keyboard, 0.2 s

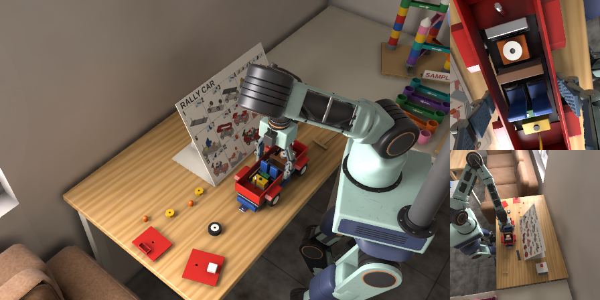R 163 1063 944, 0 100 0, 77 0 -64, 91. Base. Camera 1138, 1 73 69, 100 -1 0

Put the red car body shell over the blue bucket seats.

> z15
